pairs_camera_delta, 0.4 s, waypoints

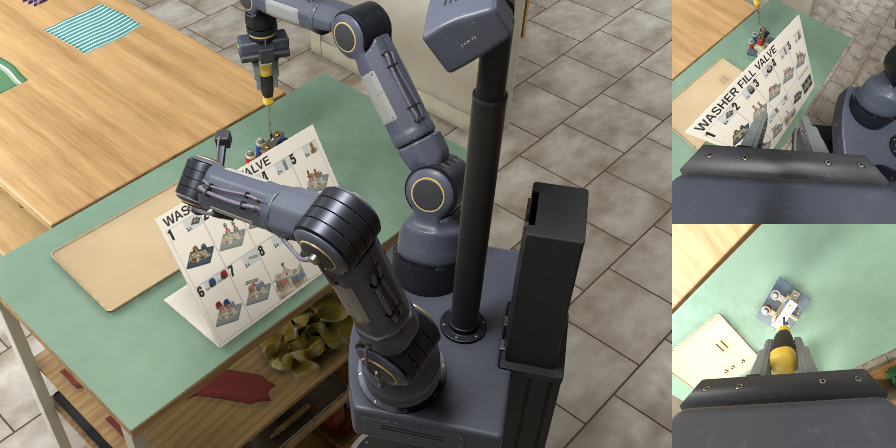R -161 -330 2009, 2 74 68, 97 -18 17, 29. L -169 -44 1582, 19 10 98, 97 16 -21, 46. Base. Camera 1383, -2 -73 -68

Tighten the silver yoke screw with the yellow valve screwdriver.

R: position x=+0 y=-1 z=+0 rotation rx=-1.4 ry=-40.3 rz=-37.6 grip=-29
